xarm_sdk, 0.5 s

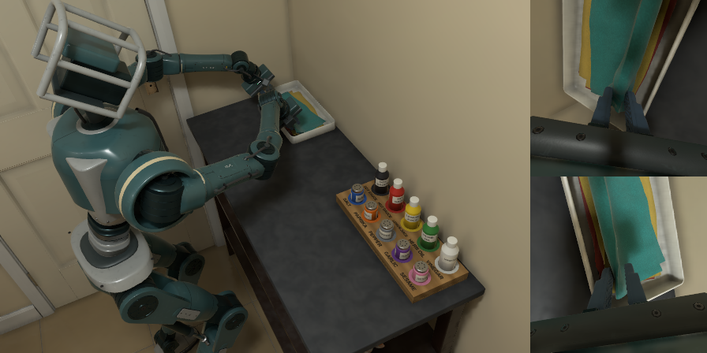R 649 81 843, 53 20 -83, 85 -21 49, 19. L 695 266 850, 50 -7 -86, -84 20 -50, 19. Base. Camera -150 -1011 1897, 37 62 -69, 80 -60 -11
right.set_servo_cartesian([648.6, 81.4, 842.7, 149.4, -16.2, 85.5])
right.set_gripper_position(146)
left.set_servo_cartesian([694.7, 265.5, 849.7, -149.7, 2.5, -101.7])
left.set_gripper_position(147)
base.move(0.0, 0.0, 0.0)

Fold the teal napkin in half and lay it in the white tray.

right.set_servo_cartesian([637.2, 82.4, 875.1, 155.0, -18.5, 84.8])
right.set_gripper_position(246)
left.set_servo_cartesian([684.3, 269.3, 882.5, -155.2, 4.1, -101.5])
left.set_gripper_position(247)
base.move(-0.2, -0.2, 0.0)
